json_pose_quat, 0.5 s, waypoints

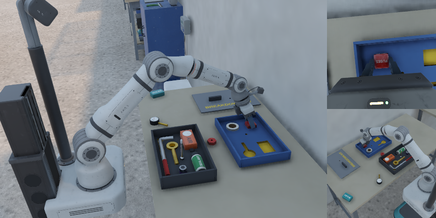R 768 139 35, 34 0 -94, 1 -100 0, 41. Base. Camera 255 -990 813, 9 86 -49, 99 -14 -7
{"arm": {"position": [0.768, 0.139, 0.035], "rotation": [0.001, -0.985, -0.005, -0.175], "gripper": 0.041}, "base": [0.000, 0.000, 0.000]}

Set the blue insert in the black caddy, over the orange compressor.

{"arm": {"position": [0.768, 0.139, 0.045], "gripper": 0.056}, "base": [0.001, 0.000, 0.000]}
